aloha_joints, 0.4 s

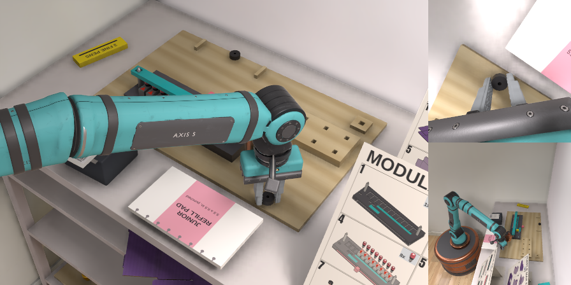R joints 31 12 96 1 72 -74, 664 -365 854, 0 1 -100, -68 74 1, 26. Camera -62 -721 1820, 59 39 -71, 55 -84 -1
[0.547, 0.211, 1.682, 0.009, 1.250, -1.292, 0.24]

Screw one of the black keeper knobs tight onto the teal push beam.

[0.492, 0.197, 1.561, 0.007, 1.381, -1.662, 0.17]
